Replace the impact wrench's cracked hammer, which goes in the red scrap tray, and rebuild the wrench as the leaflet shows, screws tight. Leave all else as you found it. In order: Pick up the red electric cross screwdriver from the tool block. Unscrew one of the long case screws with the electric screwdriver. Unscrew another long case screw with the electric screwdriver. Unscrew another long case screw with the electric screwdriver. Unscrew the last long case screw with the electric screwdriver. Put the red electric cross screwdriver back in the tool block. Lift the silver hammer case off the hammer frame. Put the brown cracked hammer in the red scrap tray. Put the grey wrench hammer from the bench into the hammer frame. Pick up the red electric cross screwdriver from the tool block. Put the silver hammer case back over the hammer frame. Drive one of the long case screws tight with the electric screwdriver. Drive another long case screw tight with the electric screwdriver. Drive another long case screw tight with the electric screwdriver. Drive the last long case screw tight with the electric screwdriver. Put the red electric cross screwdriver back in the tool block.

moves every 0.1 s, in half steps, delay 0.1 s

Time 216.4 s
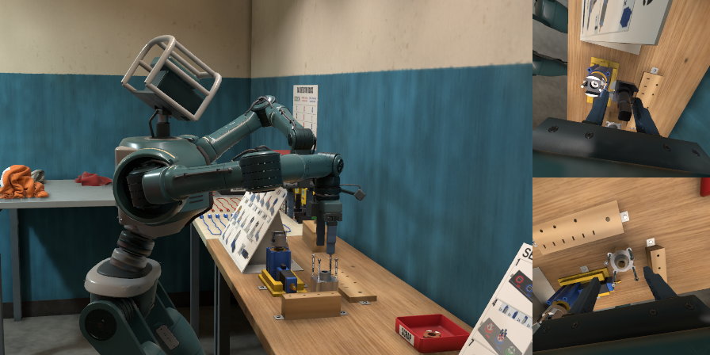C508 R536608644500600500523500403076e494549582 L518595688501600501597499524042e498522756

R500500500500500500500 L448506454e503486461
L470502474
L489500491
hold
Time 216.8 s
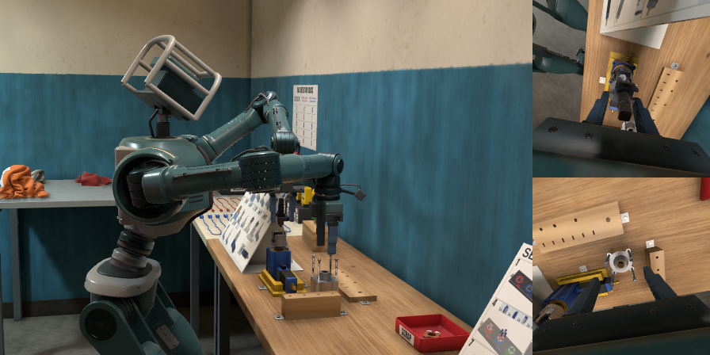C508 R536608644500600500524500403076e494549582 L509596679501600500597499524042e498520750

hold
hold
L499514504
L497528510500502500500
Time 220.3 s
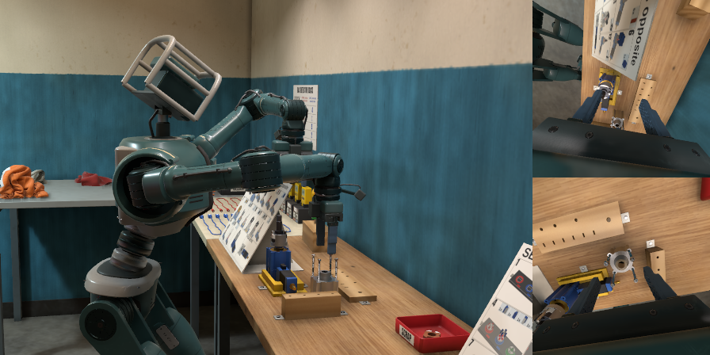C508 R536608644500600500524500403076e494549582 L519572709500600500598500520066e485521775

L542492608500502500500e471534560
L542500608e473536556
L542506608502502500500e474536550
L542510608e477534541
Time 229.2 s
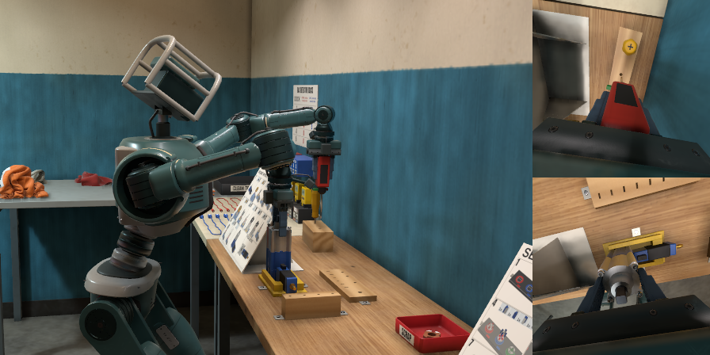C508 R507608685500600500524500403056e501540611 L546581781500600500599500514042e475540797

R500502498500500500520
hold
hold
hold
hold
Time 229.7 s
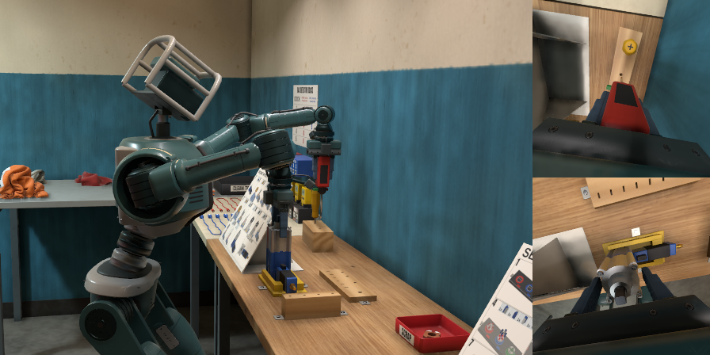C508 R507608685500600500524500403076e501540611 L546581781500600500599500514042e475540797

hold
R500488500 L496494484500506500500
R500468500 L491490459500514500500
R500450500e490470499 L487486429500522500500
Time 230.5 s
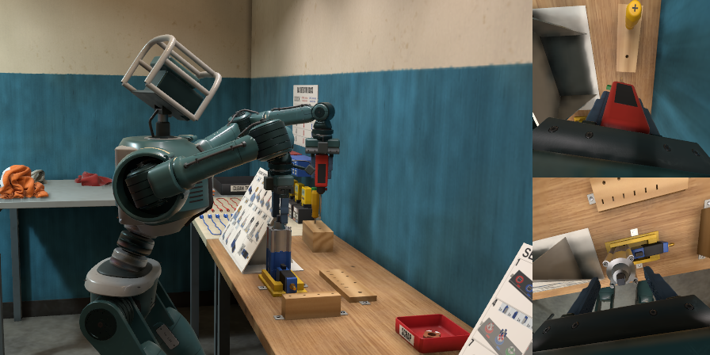C508 R507595685503600501525501403082e498533608 L543577760500600501600500490042e478536793

R521454493519484461500 L478480392500534500500e526472464
R525458493522480453500 L478480392500534500500e529474460
R527458490524480451500 L480482394498534500500e531472456
R527456490524480451500 L481482396498532502500e532472450
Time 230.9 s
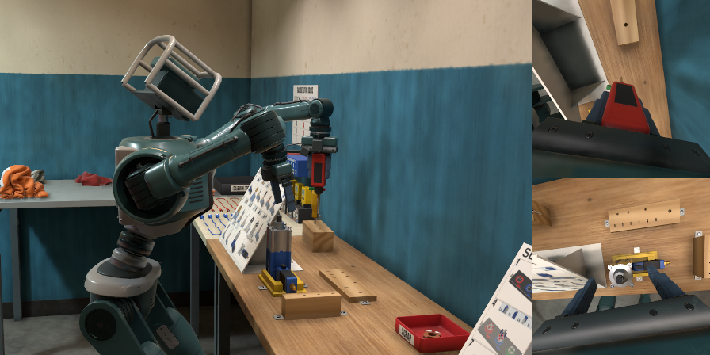C508 R512586684529594517538505408089e493528597 L539573737501600500594500467042e484530784

R527454492524480451500 L480480394500532502500e533474443
R525456493524478451500 L480482394500532500500e533476439
R525454491524480451500 L480482394498534500500e532476435
R523454489524480451500 L480480394498534500500e530476432
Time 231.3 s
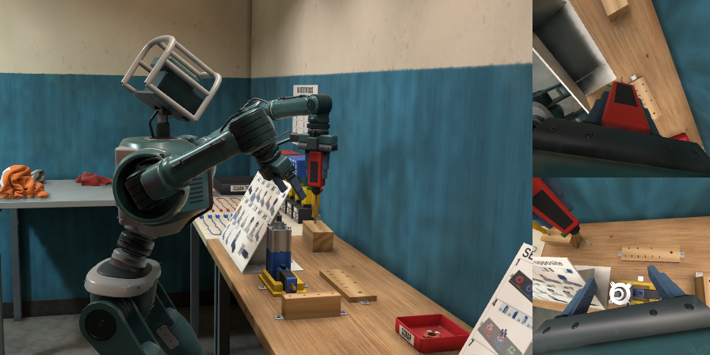C508 R518577682555574539554505416089e487529584 L535570715500600500584500445042e491525772

R523452489524480451500 L480480394500532500500e529478426
R517462492519484461500 L483484401500530500500e525484428
R508480497510492481500 L485486415498526500500e518488437
R502494502503498494500 L489490445498518500500
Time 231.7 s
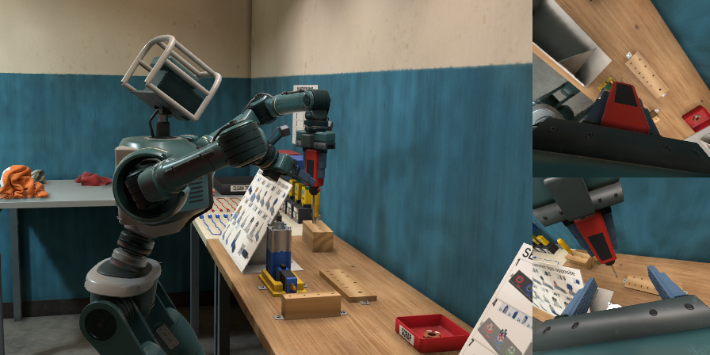C508 R521568680567548557565500424089e484535574 L532567694500600501569501428042e497521757

R500498502 L495492476
R500500500500500500500
L500498500
hold
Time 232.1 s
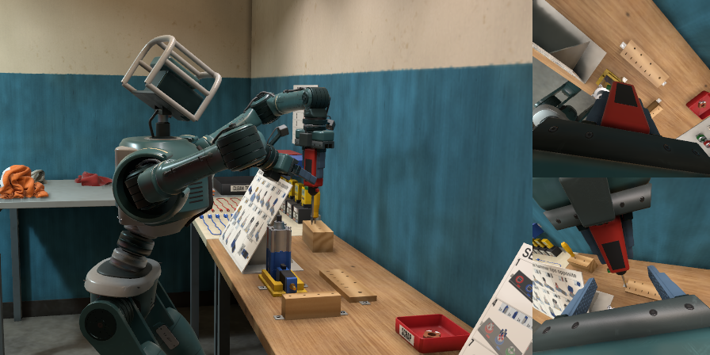C508 R521568681567547557565500424089e484536574 L531565688500600500565500424042e497521754

R509508509
R528524527
R542538541
R548542546
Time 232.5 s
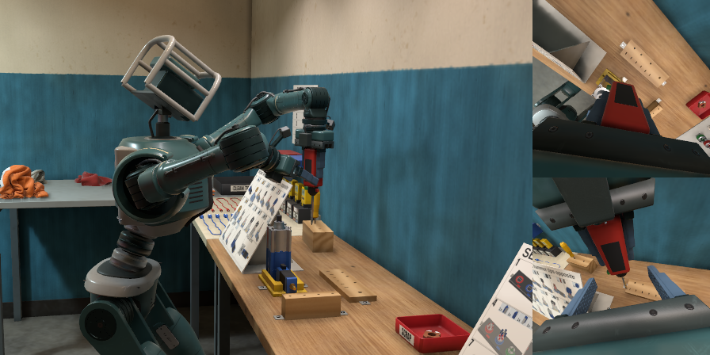C508 R525571684567547557565500424089e489538579 L531566688500600500565500424042e497521754

R544534531
R535520508
R527508487
R523502477
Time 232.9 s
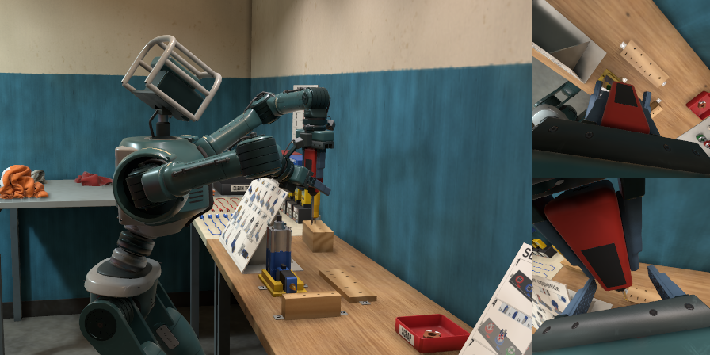C508 R534577689567547557565500424089e492542582 L531566688500600500565500424042e497521754

R518500480
R510500487
R488496502
R467490512
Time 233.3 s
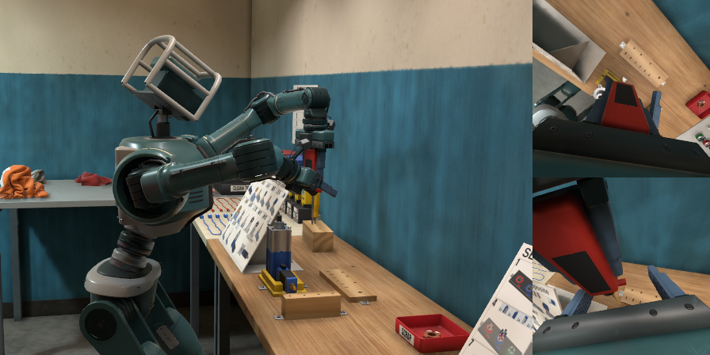C508 R536577686567547558565500424090e491543580 L531566688500600499565499424042e497521754

R446480503500500500487
R436472474498500502500
R444478439495500507500e446468444
R463498414488500514500
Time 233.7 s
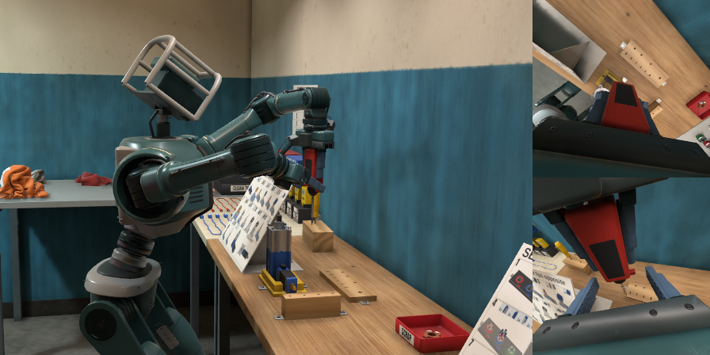C508 R525573683567548557565500424076e486538575 L531566689500600500565500424042e497521754

R478516404482500520500 L487496512
R485524399483500522500 L468492532
R485524399483500522500 L443488546
R483524397481498523500 L421486546e461490561
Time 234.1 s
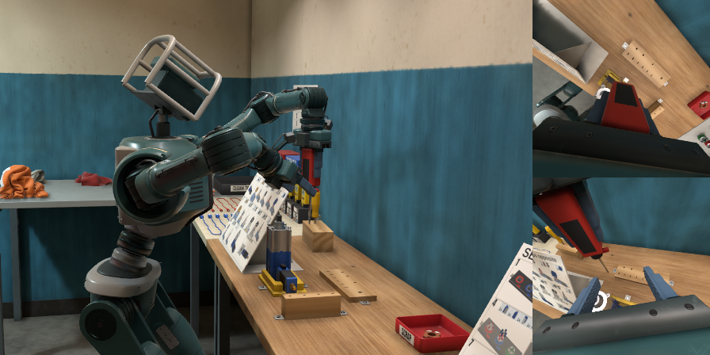C508 R521576663560562551565500424076e471538560 L526565693500600500565500424042e494521761

R484522403482498520500 L409488526e461484545
R485518415484500518500 L405490496e472478518
R490514441490500513500 L412494471e485474490
R496508470495500509500 L426496457e492474473
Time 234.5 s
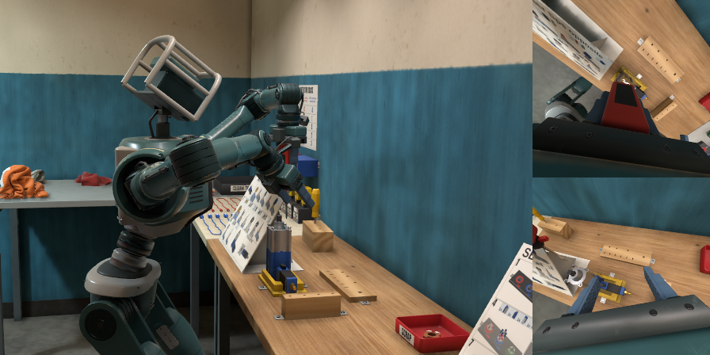C508 R518580645550575543565500424076e459542552 L508563695500600500565499424042e488517766

L449498462e496480472
L475498481
L495498495500500500500
hold
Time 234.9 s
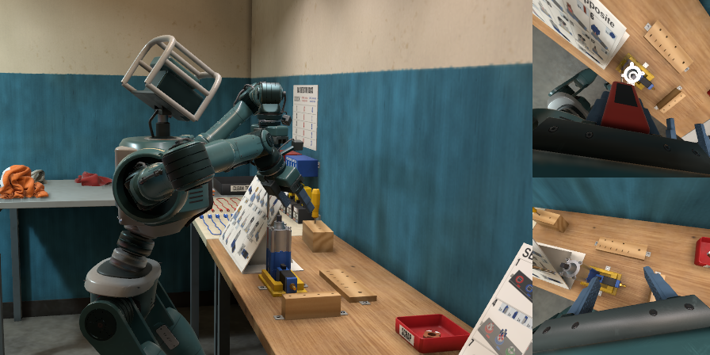C508 R518580643548577542565501424076e459543551 L499563689500600500565500424042e488514763

hold
hold
L502504500
L502512500
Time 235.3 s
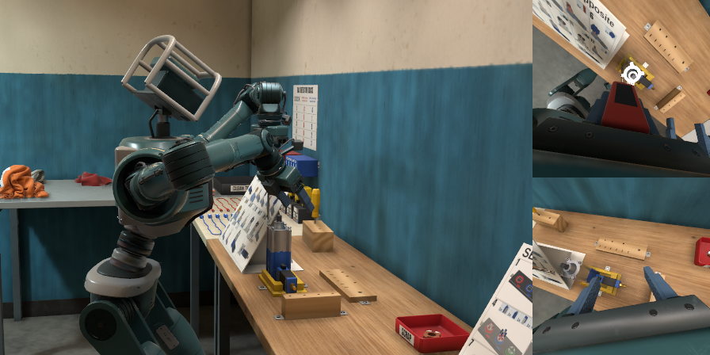C508 R518580643548577542565501424076e459543551 L499563689500600500565500424042e488514763

L502526502
L502532502
L500524500
hold
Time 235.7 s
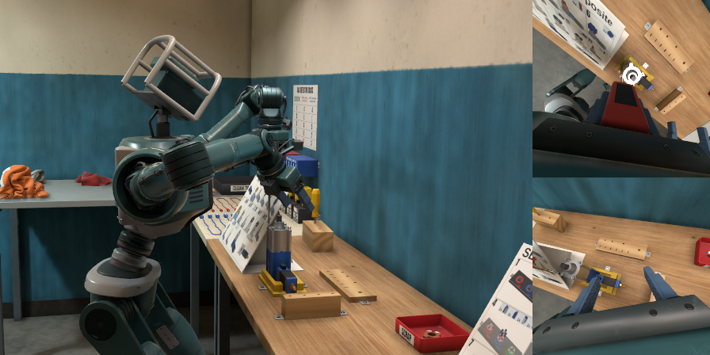C508 R518580643549577542565501424076e459543551 L500566689501600500565499424042e489515763

hold
L502522502
hold
hold
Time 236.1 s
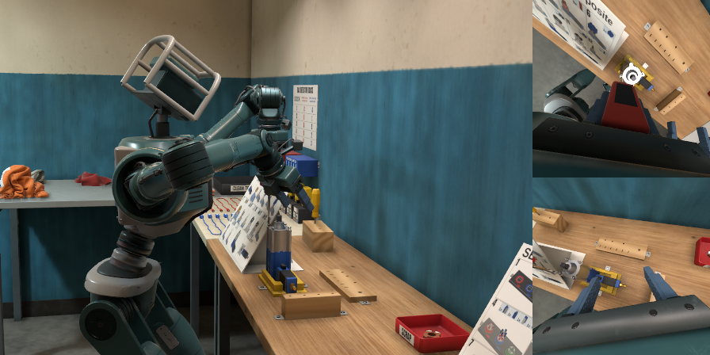C508 R518580643548577542565501424076e459543551 L499566689501600500565499424042e489515763

hold
hold
L500522502
hold
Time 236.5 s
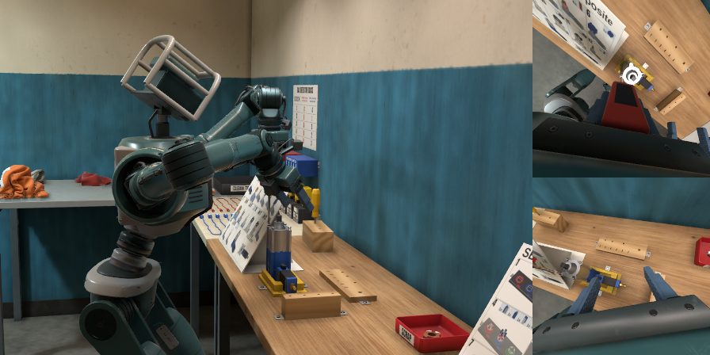C508 R518580643548577542565501424076e459543551 L500567689501600500565499424042e489516763

hold
hold
hold
hold
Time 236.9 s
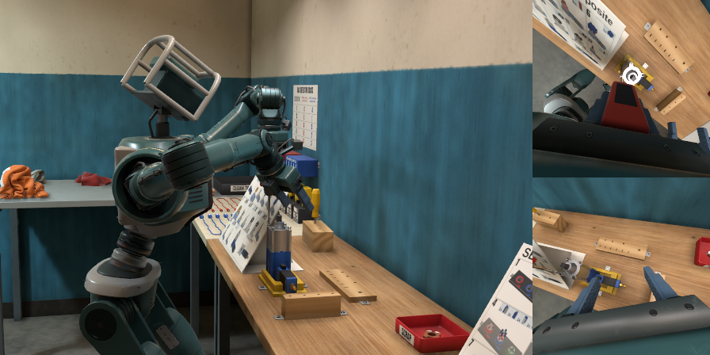C508 R518580643549577542565501424076e459543551 L499567689501600500565499424042e489516763

hold
hold
L500520500
hold
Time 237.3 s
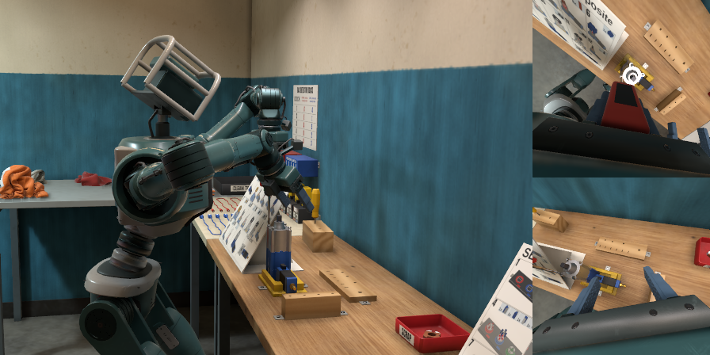C508 R518580643548577542565501424076e459543551 L499567689501600500565499424042e489516763

hold
hold
hold
hold
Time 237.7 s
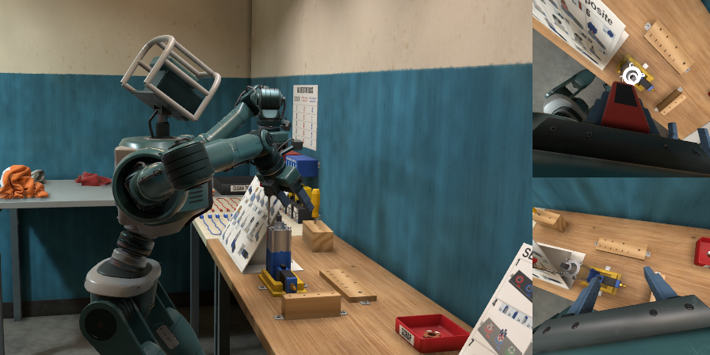C508 R518580643548577542565501424076e459543551 L499567689501600500565499424042e489516763

hold
L502518502
hold
L500518502
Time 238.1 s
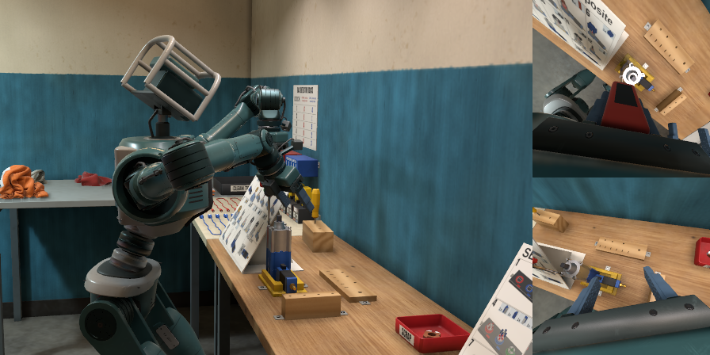C508 R518580643548577542565501424076e459543551 L499567689501600500565499424042e489516763

hold
hold
hold
hold
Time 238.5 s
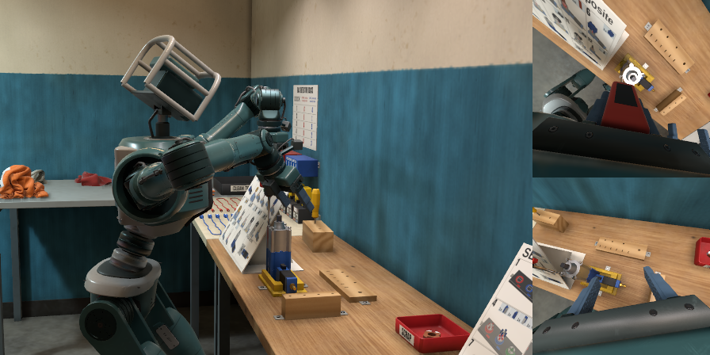C508 R518580643548577542565501424076e459543551 L499568689501600500566499425042e489516763

hold
hold
L500518500
hold
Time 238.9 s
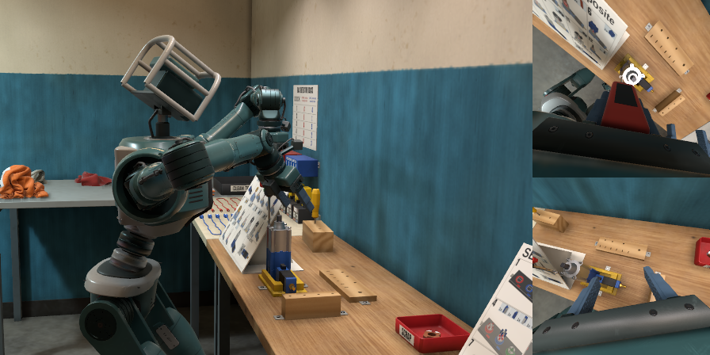C508 R518580643548577542565501424076e459543551 L500568689501600500567499426042e489516763

hold
L500510500500500502500
L500498500500496502500
L501478496500496502500e493488493
L502460488e492482485
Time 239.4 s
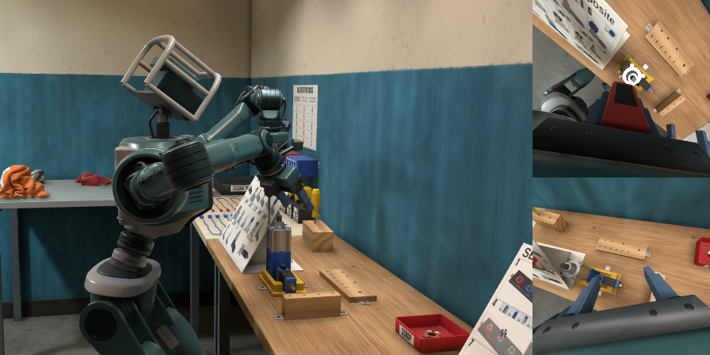C508 R518580643548577542565501424076e459543551 L500566689500600500568500427042e489515763

L507464463500504500500e503482461
L512486440500508500500e517488441
L513508444500508500500e519496447
L510520464e514502468
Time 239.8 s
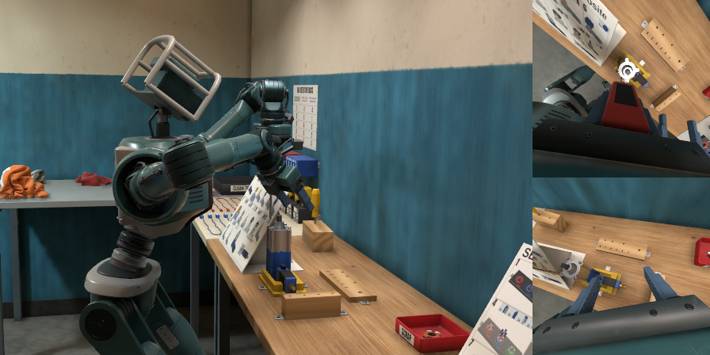C508 R518580642548577542565501424076e459543552 L502563679500600500565500424042e491512753

L504530487e511508489
L502534498e510510499
L498526500e506508501
hold
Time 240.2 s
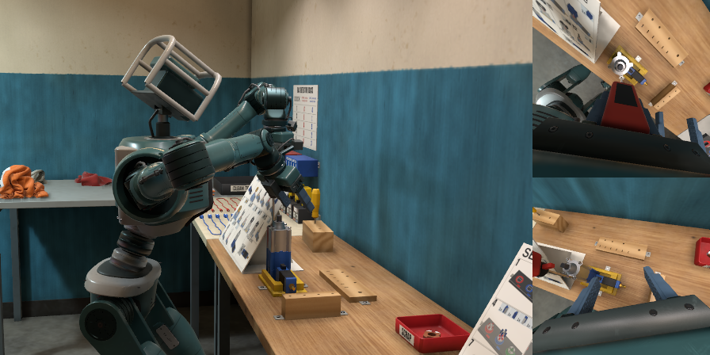C508 R518580643549577542565501424076e459543551 L503566678500600500565499424042e492513752

hold
hold
hold
hold
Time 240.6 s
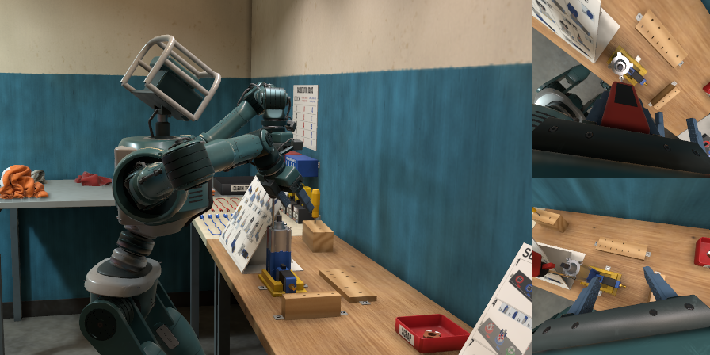C508 R518580643548577542565501424076e459543551 L502566677501600500565499424042e492513751

L502520502
hold
hold
hold
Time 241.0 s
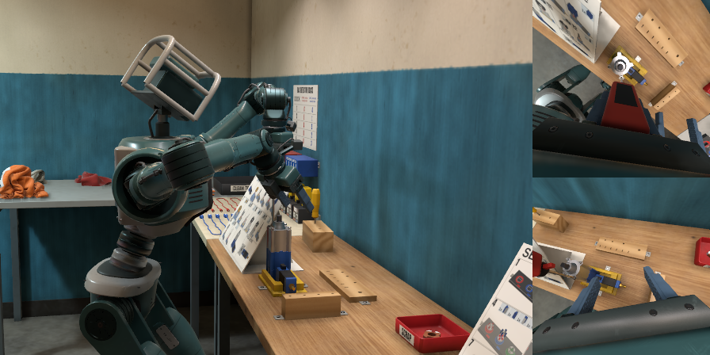C508 R518580643548577542565501424076e459543551 L502567678501600500565499424042e492514752

hold
hold
hold
L500520500
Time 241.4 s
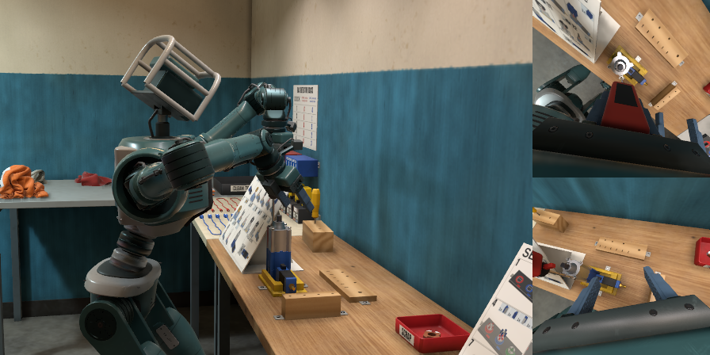C508 R518580643548577542565501424076e459543551 L503567678501600500565499424042e492514752

hold
hold
hold
hold
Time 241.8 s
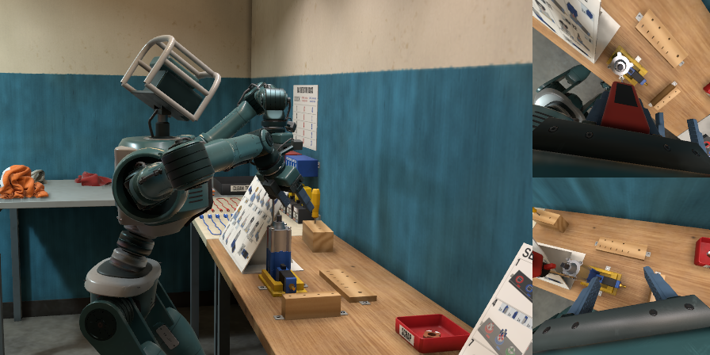C508 R518580643549577542565501424076e459543551 L502567677501600500565499424042e493514751

hold
hold
hold
hold
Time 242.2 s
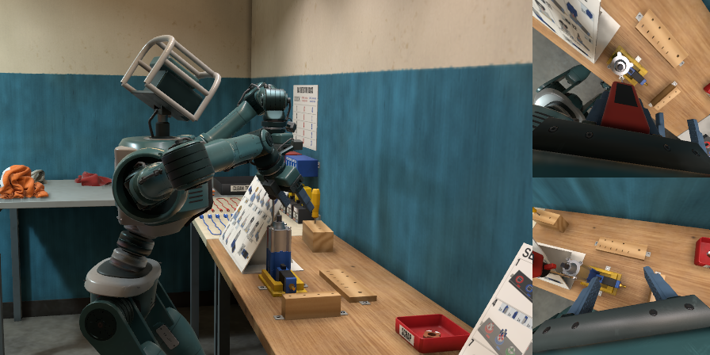C508 R518580643548577542565501424076e459543551 L502567677501600500565499424042e493514751

hold
hold
hold
L500516502
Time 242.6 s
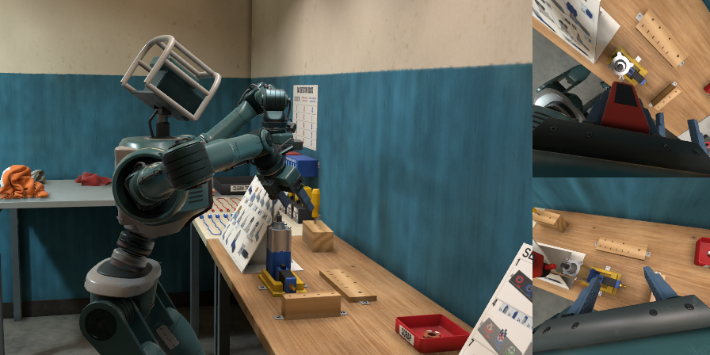C508 R518580643548577542565501424076e459543551 L502567677501600500565499424042e493514751

hold
hold
L502518500
hold
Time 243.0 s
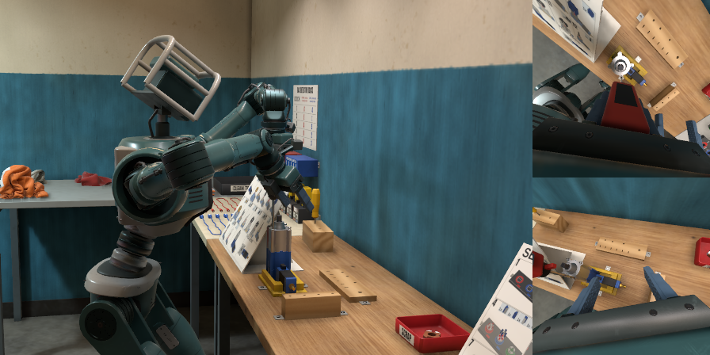C508 R518580643548577542565501424076e459543551 L502567678501600499567499426042e492514752

hold
L500510500500500502500
L502498500500496502500
L504478501
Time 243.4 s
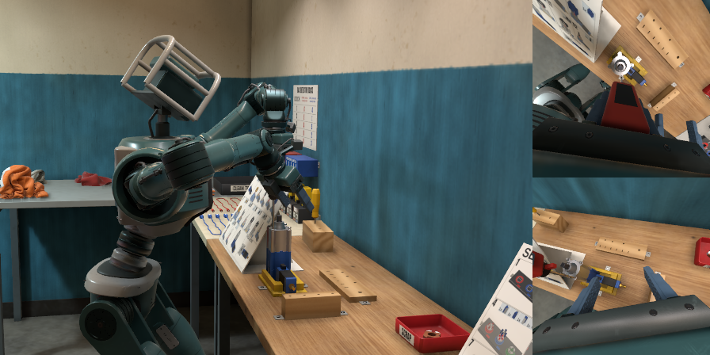C508 R518580643548577542565501424076e459543551 L503567677501600500567499426042e493514751

L513458504
L536464510500504498500e496496501
L558486515500506498500e506508501
L556508513500506500500e512514502
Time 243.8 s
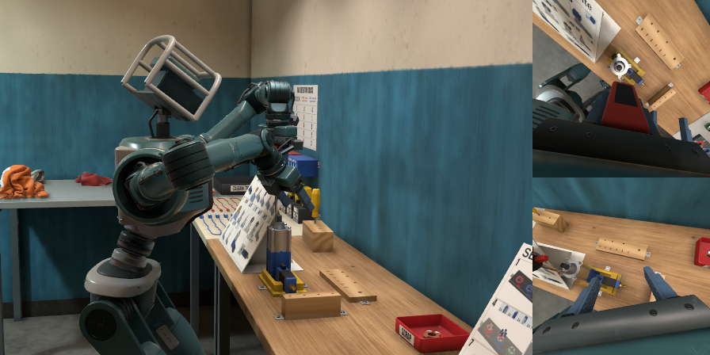C508 R518580643548577542565501424076e459543552 L508562679500600500567500426042e492514752

L536520510500504500500
L515530504
L502536502
L500524500
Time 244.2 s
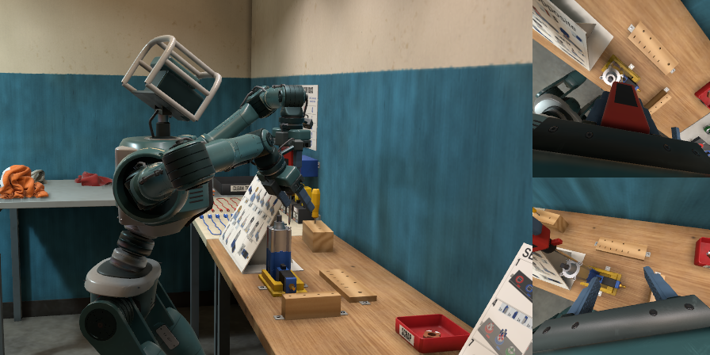C508 R518580643548577542565501424076e459543552 L514566680500600499565499424042e495517753

L500520500
hold
hold
hold
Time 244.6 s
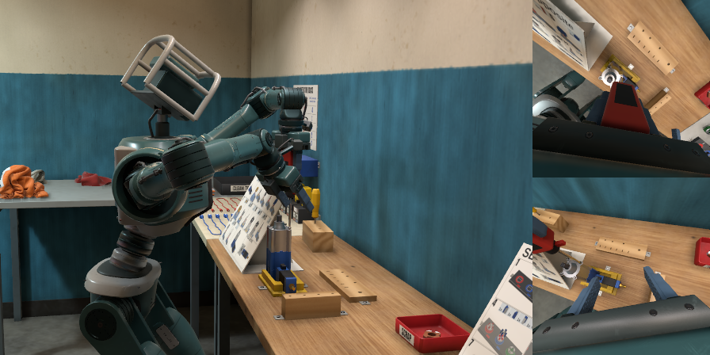C508 R518580643548577542565501424076e459543551 L514566680501600499565499424042e495517753

L500520502
hold
hold
hold
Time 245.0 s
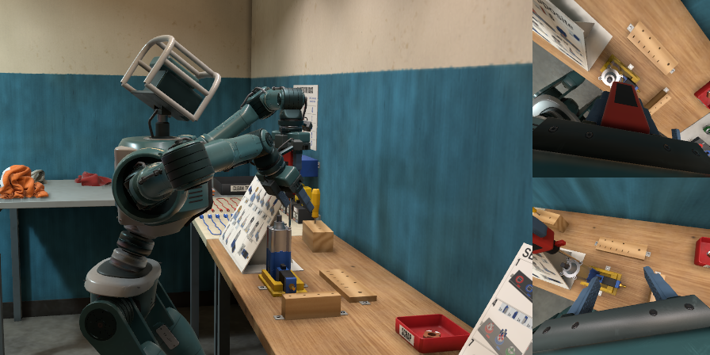C508 R518580643548577542565501424076e459543551 L514566681501600499565498424042e495517753

L502520500
hold
hold
L500520502
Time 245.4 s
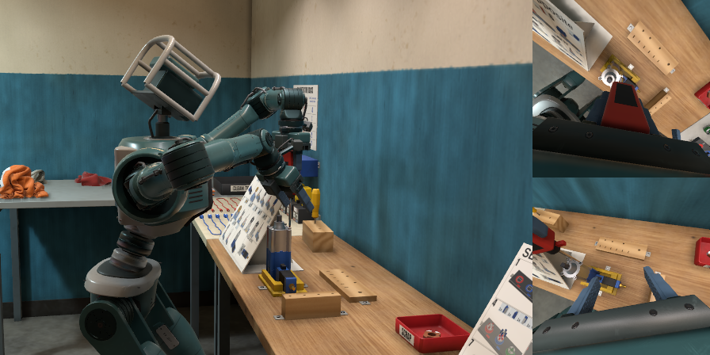C508 R518580643549577542565501424076e459543551 L514567680501600499565499424042e495517753

hold
hold
hold
hold
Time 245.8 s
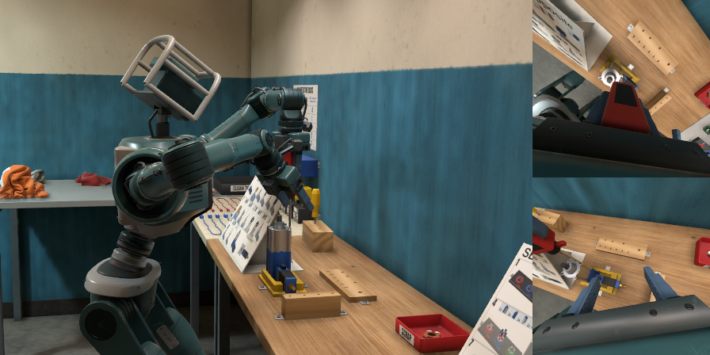C508 R518580643549577542565501424076e459543551 L514567680501600499565499424042e495517753

hold
hold
hold
hold
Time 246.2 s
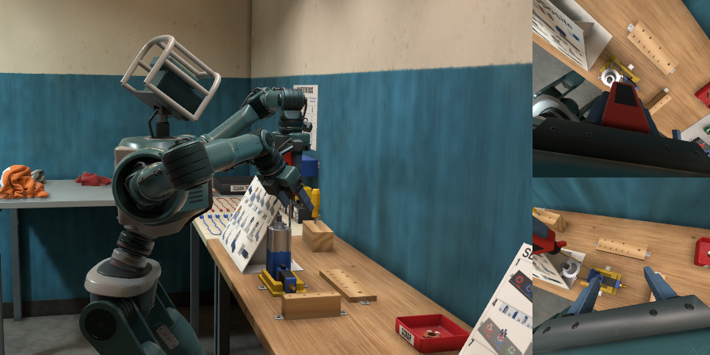C508 R518580643548577542565501424076e459543551 L514567680501600499565499424042e495517753

hold
L500518500
hold
hold
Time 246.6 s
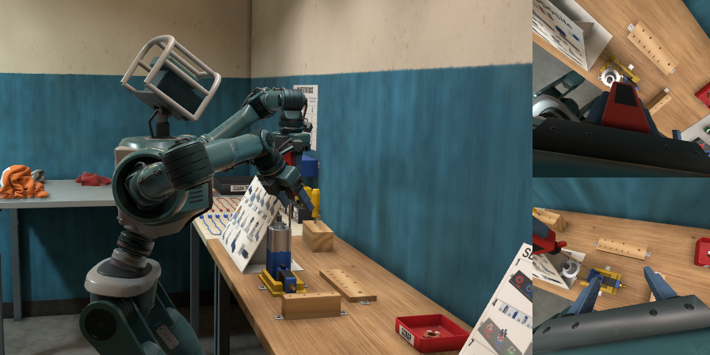C508 R518580643548577542565501424076e459543551 L514567680501600499565499424042e495517753

hold
hold
L500516500502502502500
hold
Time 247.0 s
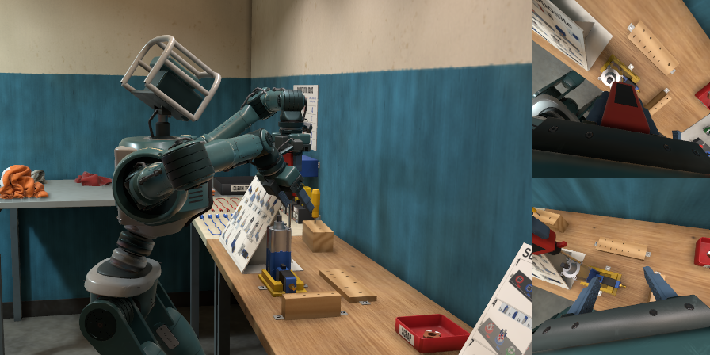C508 R518580643548577542565501424076e459543551 L514567680501600499566499425042e495517753

hold
hold
hold
hold
